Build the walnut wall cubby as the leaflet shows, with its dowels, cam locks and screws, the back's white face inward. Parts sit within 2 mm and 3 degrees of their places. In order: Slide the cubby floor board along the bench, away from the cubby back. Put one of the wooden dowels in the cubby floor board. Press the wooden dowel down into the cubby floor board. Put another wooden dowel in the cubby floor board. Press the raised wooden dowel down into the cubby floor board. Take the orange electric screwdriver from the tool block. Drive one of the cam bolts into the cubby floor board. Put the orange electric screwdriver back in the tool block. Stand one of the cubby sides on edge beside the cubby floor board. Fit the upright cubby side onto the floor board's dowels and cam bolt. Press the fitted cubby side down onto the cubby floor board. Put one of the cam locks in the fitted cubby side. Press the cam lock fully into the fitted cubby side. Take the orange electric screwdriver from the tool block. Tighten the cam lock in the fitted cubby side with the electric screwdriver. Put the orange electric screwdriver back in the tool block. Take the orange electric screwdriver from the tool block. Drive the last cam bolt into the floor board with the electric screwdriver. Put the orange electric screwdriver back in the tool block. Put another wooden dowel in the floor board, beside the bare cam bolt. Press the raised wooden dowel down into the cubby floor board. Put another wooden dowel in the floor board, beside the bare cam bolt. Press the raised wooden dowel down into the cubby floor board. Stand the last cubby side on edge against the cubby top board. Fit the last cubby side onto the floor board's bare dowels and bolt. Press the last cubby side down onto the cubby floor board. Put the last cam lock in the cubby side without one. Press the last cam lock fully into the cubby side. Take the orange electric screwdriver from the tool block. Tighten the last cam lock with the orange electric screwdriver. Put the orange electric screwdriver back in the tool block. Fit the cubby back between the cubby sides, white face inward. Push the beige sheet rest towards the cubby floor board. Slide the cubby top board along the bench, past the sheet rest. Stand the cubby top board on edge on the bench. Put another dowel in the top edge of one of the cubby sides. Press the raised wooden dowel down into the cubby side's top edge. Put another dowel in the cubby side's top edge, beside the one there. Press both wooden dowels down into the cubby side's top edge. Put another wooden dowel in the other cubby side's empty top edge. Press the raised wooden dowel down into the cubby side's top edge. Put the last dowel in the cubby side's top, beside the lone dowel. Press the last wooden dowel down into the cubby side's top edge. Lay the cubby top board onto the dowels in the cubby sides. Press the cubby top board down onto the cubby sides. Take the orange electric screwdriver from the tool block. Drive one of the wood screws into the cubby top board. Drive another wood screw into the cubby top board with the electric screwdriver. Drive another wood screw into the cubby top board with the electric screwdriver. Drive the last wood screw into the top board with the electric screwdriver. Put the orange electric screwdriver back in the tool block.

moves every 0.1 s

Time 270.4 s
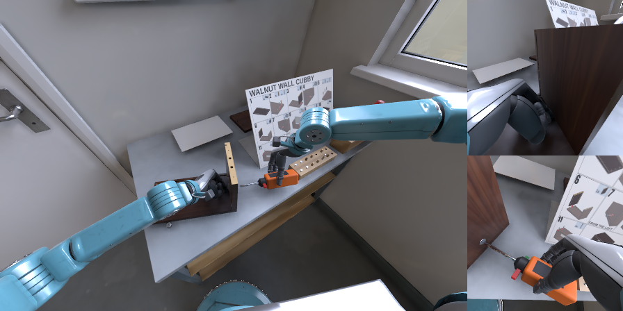C548 R534612327484587454491545589037t506517627i521569629m502569632e608534298 L493620319562579503507498400000t521456580i518456623m506457574e404594254 E491548

R493499498 Li496482504
Li496482505
Li496479505
Li495478505
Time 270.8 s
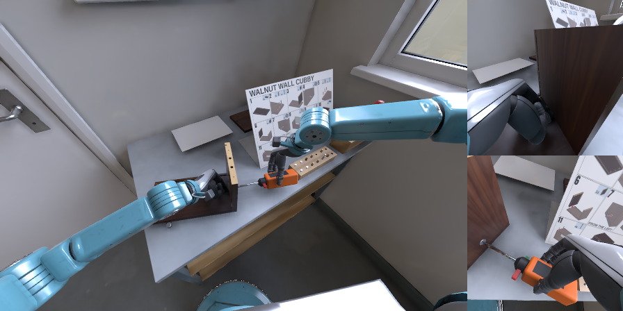C548 R534612327484587454491545589037t506517627i521569629m502569632e608534298 L493620319562579502507498400000t521456580i518455623m506457574e404594254 E491548

Li496482504
Li496482504
Li496481504
Li496481504
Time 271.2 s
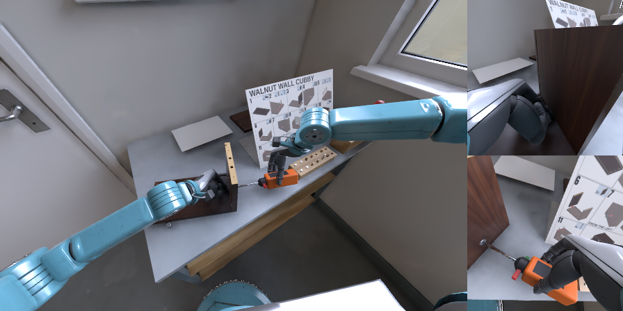C548 R534612327484587454491545589037t506517627i521569629m502569632e608534298 L493620318562579502507498400000t521456580i518455623m506457574e403594254 E491548

R493500498 L508509499
R491500497 L510509499
R490500497 L511509499i496480504
L512509499
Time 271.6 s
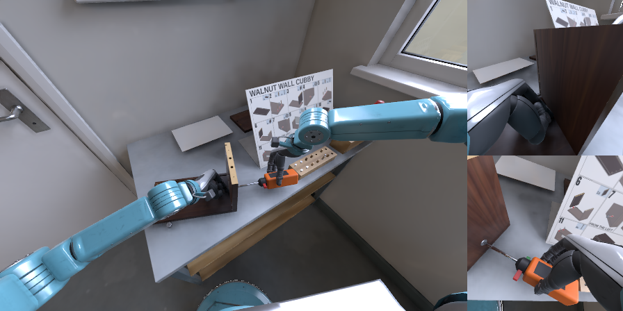C548 R534612327484587454491545589037t504517627i521569629m502570632e607534298 L493620319561579502507498400000t521456580i518456623m506457574e404594254 E491548

hold
R492500497
Li496478505
hold
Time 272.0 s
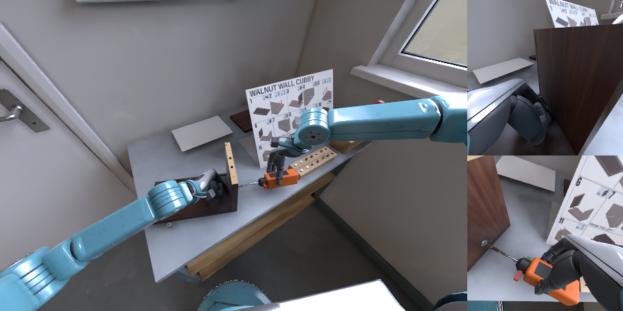C548 R534612327484588454491545589037t504517627i521569629m502570632e607534298 L493620319561579502507498400000t521456580i518456623m506457574e404594254 E491548

Li496477505
Li495475505
hold
Li495474505
Li495474505
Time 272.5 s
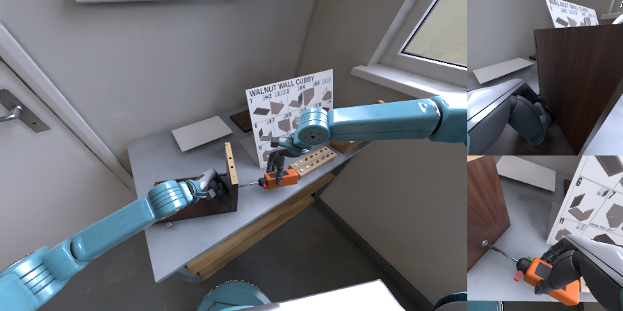C548 R533612327484588454491545589037t504517627i521569629m502570632e607534298 L493620319561579502507498400000t521456580i518456623m506457574e404594254 E491548

Li495473505
Li495472505
hold
Li495471505
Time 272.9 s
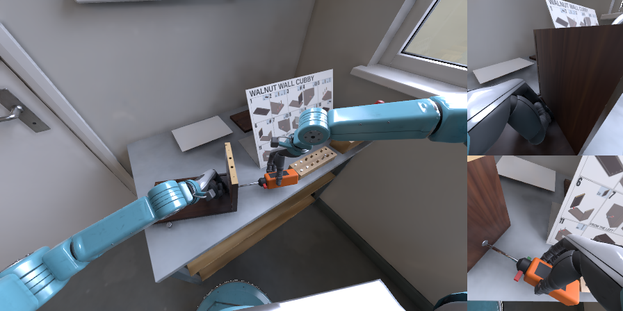C548 R533612327484588454491545589037t504517627i521569629m502570632e607534298 L493620319561579502507498400000t521456580i518456623m506457574e404594254 E491548

Li495470505
hold
Li494469505
Li494468505
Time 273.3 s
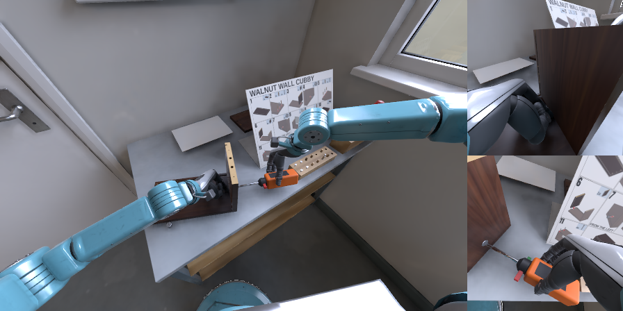C548 R533612327484587454491545589037t504517627i521569629m502570632e607534298 L493620319561579502507498400000t521456580i518455623m506457574e404594254 E491548

hold
R494500498
R497500499 L509508499i495470505
R501500499 L507507499
R504500500498499501500 L503506499i495471504
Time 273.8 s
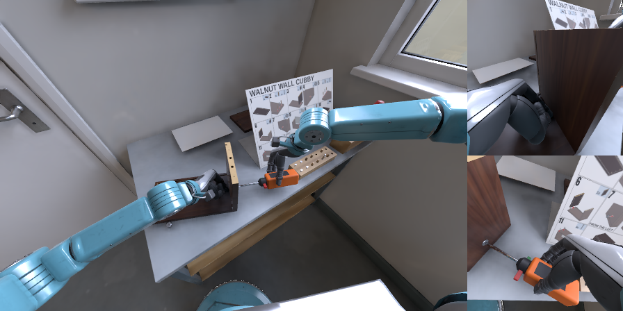C548 R534611327483587454491545589038t505517627i522569629m502570632e608535298 L493620318562579502507497400000t521456580i517452624m506457574e404594254 E491548

R507500501 L500506499499500500500i495471503
R511500502e507498494 L497504501i495472502
R517500503e510498491 L494502503
R519500504e511499490 L491499505i497481501
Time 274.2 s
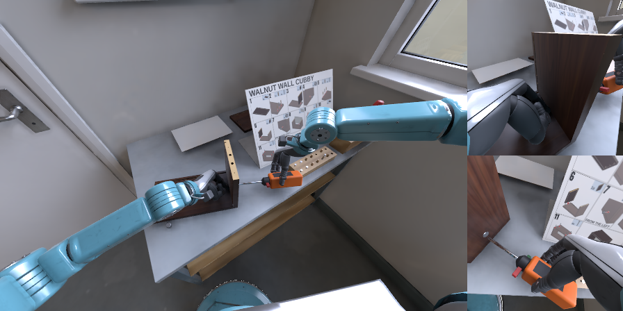C548 R539612327483587453490546588038t510517628i522570629m503569632e611534295 L493619317562578501506497400000t521456580i515437628m506457574e403594254 E491548

R518500504e509500491 L491496505i497487500
R512500503 L494496503i498492500
R505499501 Li501508499
Li502516498
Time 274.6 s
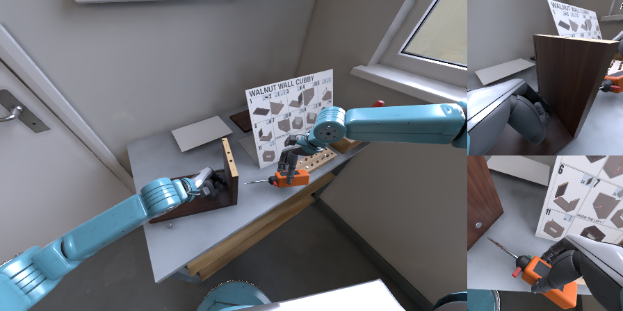C548 R544612328483586453490546588038t510517628i522570629m503569632e613535292 L491618318562579501506497400000t521456580i514432628m506457574e401592254 E491548

Li502516497
Li502510498
Li501507498
Li501505499
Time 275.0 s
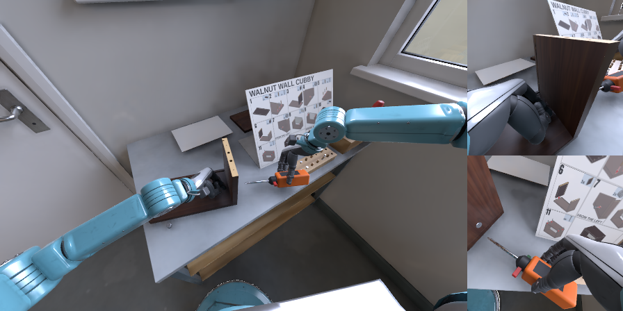C548 R544612328483586453490546588038t510517628i522570629m503569632e613535292 L491618318562579501506497400000t521456580i517448626m506457574e401592254 E491548

hold
hold
hold
hold
R500499499
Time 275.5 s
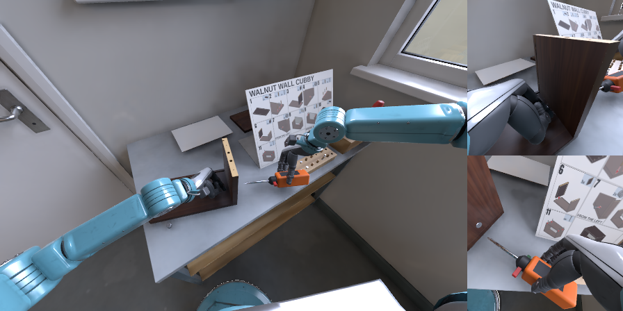C548 R544612328483586453490546588038t510517628i522570629m503569632e613535292 L491618318562579501506497400000t521456580i518454624m506457574e401592254 E491548

hold
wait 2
E494497
E471483
E438463
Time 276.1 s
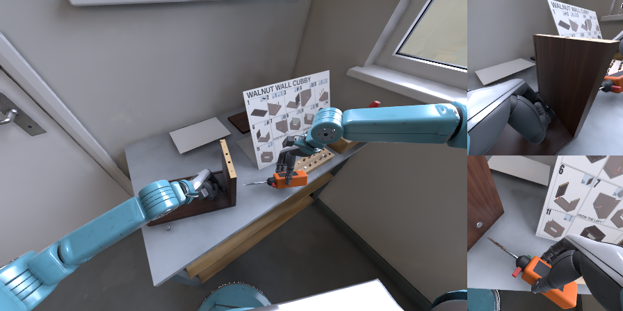C547 R540612329485586452487546588038t510517628i522570629m503569632e612535296 L488618318562579503510497401000t521456580i518454624m506457574e401593250 E489547

E406442
E386430
E383428
E399438
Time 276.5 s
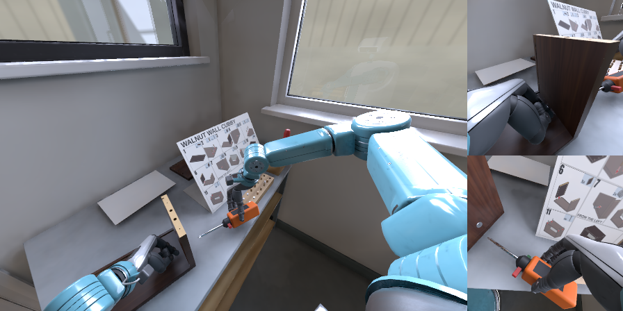C532 R495618334507586450451546574038t510517628i522570629m503569632e573541334 L452624301554579529551497414000t521456580i518454624m506457574e402598203 E464532

E432458
hold
hold
hold
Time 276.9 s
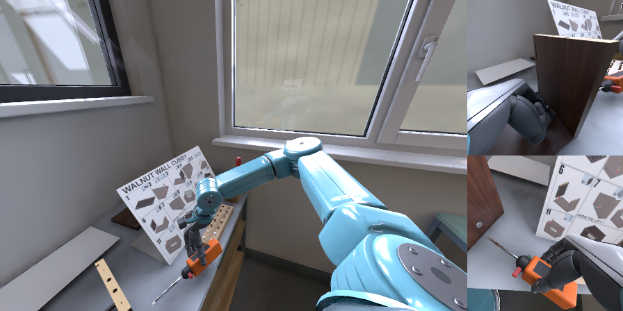C524 R471621329518586453435546560038t510517628i522570629m503569632e547544347 L436627288546579541570497428000t521456580i518454624m506457574e410601181 E450523

hold
hold
hold
R504492503503498499500 L494493498
R509484506506497498500 L488486494499500501500
